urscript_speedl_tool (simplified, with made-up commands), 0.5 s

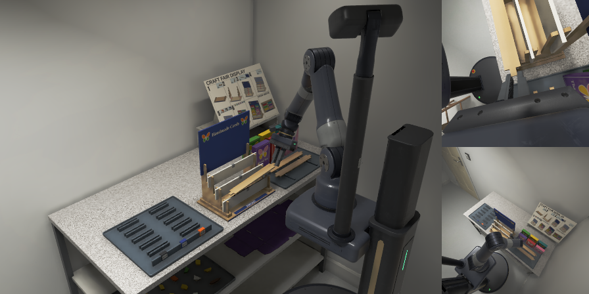R 218 894 1544, -36 86 -36, -69 1 72, 12. Base. Camera 1821, -1 46 89, 100 2 0

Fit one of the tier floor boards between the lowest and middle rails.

speedl(in_tool([0.018, 0.014, 0.063, -0.03, 0.15, 0.04]), a=5)
rq_move(249)
set_base([0.000, 0.000, 0.000])
